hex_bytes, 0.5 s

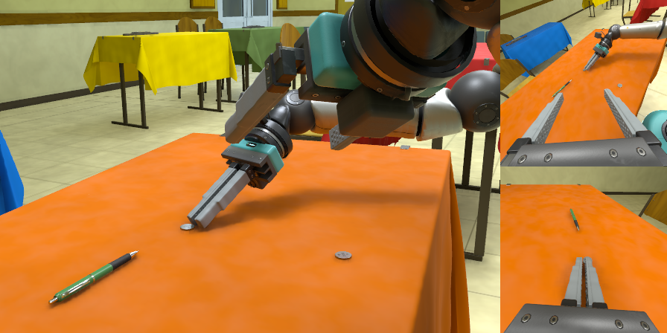R -72 269 728, -61 52 -59, -70 0 72, 6. L 31 92 440, -35 52 78, 94 15 32, 80. Camera 284, 0 26 96, 100 1 0

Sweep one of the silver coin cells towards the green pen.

8587F8894800800800E71800800800800800800000
